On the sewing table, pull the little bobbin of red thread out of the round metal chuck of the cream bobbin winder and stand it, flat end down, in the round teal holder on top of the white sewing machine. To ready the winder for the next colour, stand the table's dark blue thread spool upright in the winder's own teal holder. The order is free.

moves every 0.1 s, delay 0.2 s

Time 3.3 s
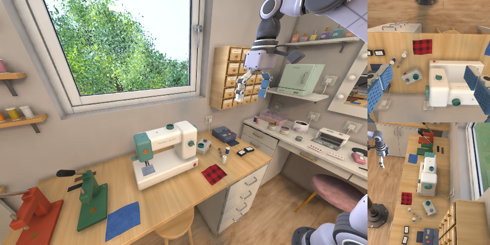C528 R555533352500600500411500454106

hold
R502506505500504501500
R505516513501511502494
R509526521501518503500
R511534527501524504496
R512537531502526504500
R513538532501527504496
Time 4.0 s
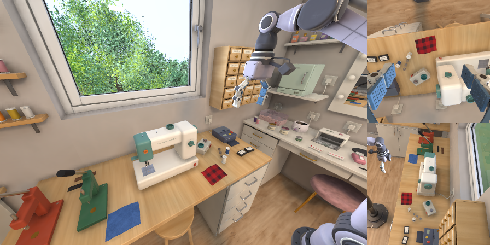C528 R558542359497600502404497473098

R513538532501527505500
R513539532500527505495
R513538531500527506500
R513538532500527506496
R513538532499526506500
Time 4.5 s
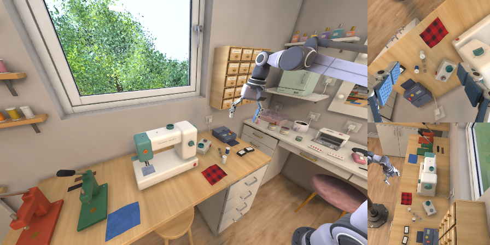C528 R565563376489599506404488524089

R513538532499526506496
R513538531498526506500
R513538531497526506496
R513538532497527507500
R513538531497526507496
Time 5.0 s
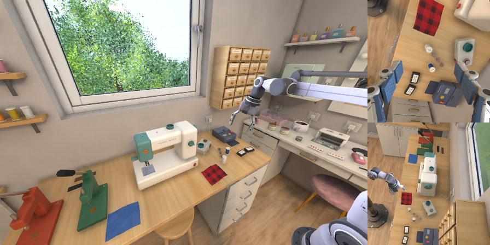C528 R572583392482598511426480564081

R513538532497526507500
R513538532497526508496
R513538531496526508500
R513538531495525508496
R513539531495525508500
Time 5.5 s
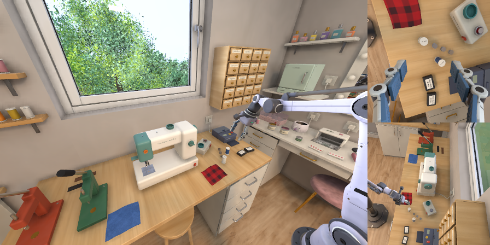C528 R581606411474595516475478594070

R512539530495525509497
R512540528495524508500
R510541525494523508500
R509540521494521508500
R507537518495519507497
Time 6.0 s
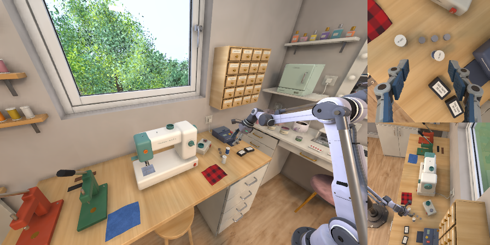C528 R587626425468593520520486597063

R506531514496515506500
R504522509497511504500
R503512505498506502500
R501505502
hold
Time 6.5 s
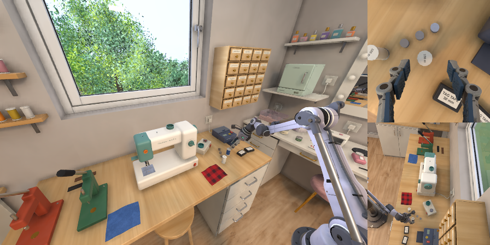C528 R591645435463590523552500586060

R500500500500500500500
hold
R501499494
R504499483
R506500475
R507500471
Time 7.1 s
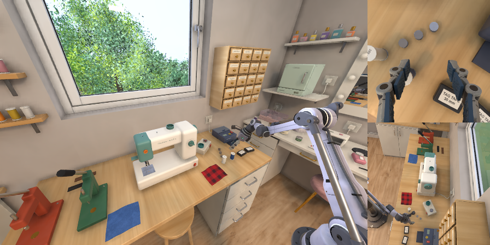C528 R591646435463590523552500585060

R506500474
R505500481
R503500488
hold
hold
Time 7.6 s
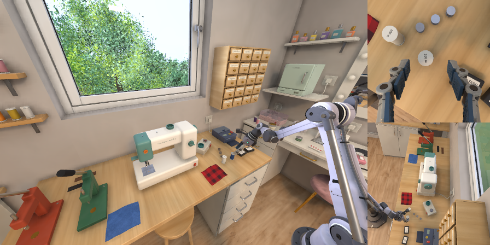C528 R594645421463590523552500585060

R499502501500500500496
R497508502
R494515503500500500494
R492520505
R491521505
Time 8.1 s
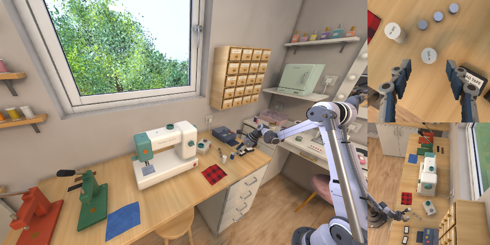C528 R594647420462590523552500585056

R492517504
R495512502
R498506501
R499502500500500500497
R500500500
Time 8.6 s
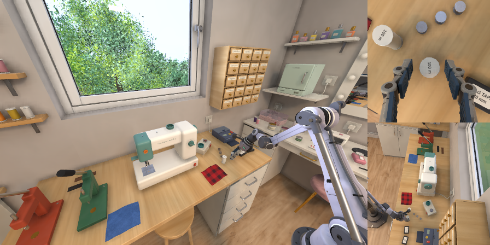C528 R590656422463590523552500585052

hold
hold
hold
R500500500500500500471
hold
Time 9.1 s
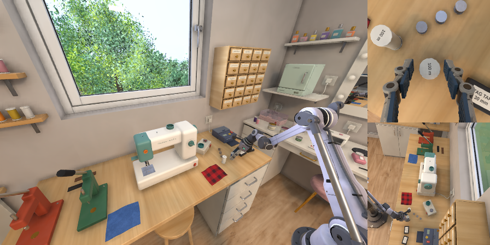C528 R590657422463590523552500585049

hold
hold
R499493500500501500500
R498479501500502500500
R494466502500504500500
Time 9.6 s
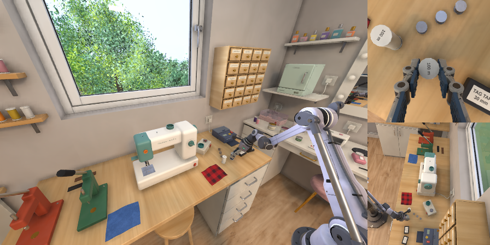C528 R590657422463590523552500585028

R488456503500506500500
R478457506500508500500
R466467509500510500500
R455479512500510500500
R451491514501510500500
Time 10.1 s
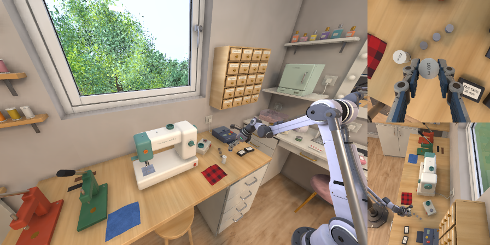C528 R582637424466590526561500579028

R449498515501511500500
R449501514501511501500
R451501513501510501500
R456501512500508500500
R464501510500507500500
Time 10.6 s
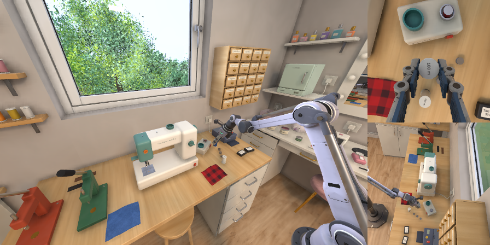C528 R555634432472590533576500565028

R474501507500505500500
R485500504500503501500
R494500502
R499500500
hold
